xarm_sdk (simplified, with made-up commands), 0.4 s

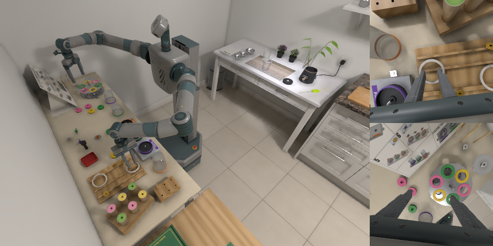R 582 -456 208, 0 0 -100, -78 -62 0, 108. L 616 390 54, 0 19 -98, 100 0 0, 33. Base. Camera 763 1060 1048, -44 -53 -72, -77 63 0
right.set_servo_cartesian([582.0, -456.2, 208.5, -180.0, 0.0, -51.7])
right.set_gripper_position(717)
left.set_servo_cartesian([616.4, 389.6, 53.7, 180.0, -11.0, 89.8])
left.set_gripper_position(220)
base.move(0.0, 0.0, 0.0)

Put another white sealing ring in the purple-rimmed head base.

right.set_servo_cartesian([582.1, -456.0, 208.2, -180.0, 0.0, -51.7])
left.set_servo_cartesian([616.7, 390.1, 26.1, 179.9, -11.0, 89.8])
base.move(-0.1, 0.0, 0.0)
